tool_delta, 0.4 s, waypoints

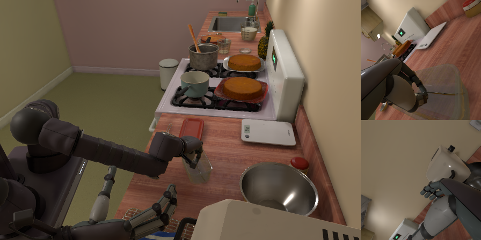R -92 389 371, 42 -13 90, 91 3 -42, 114, tips 15 -24 137, 21 109 141, 4 109 141, -13 110 136, -28 111 118. L 32 699 753, 8 97 24, -61 24 -75, 0, tips 15 -37 138, 16 -50 140, 7 -36 68, -9 -35 59, -23 -34 54. Camera 721, -2 56 83, 100 3 0

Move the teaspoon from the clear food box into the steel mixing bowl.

R500500500500500500500 L497495480504509535500t503488496i502513494m500499498r500498499l500498499
